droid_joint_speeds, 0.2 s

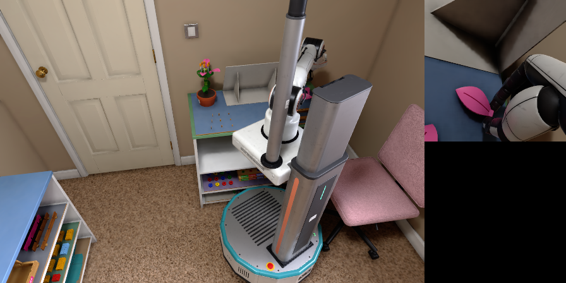R joints 62 71 54 -112 -57 64, 537 -625 788, 16 -30 -94, 89 46 0, 1, tips 22 50 177, 23 83 178, 8 62 105, -14 57 94, -30 56 85. Torso joints 576. Base. Camera -574 730 1766, 64 -37 -67, -53 -85 -4

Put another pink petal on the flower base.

[0.00, -0.01, 0.01, 0.00, 0.00, 0.00, 1.00, 0.000, 0.030, -0.013, 0.000, -0.026, -0.012, 0.001, -0.002, -0.018, 0.000, 0.000, -0.016, 0.004, 0.002, -0.016, 0.000, 0.000, 0.000, 0.00]
